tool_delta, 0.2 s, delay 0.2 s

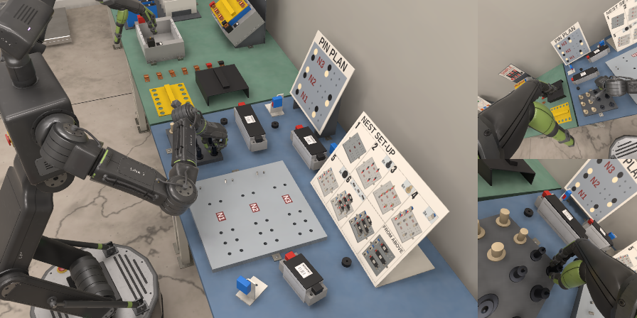R -89 1149 1270, 0 100 -1, 85 0 53, 10, tips 15 32 125, 24 56 126, 6 59 125, -10 40 67, -21 39 60. L -308 740 1318, 0 100 0, -85 0 -53, 96, tips 15 12 123, 21 -106 124, 4 -106 125, -13 -107 122, -28 -104 102. Base. Camera 1174, 0 69 73, 100 0 0

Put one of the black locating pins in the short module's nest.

R500500495500500500490t501508498i499499499m500494499r500500496l500500497 L500500500
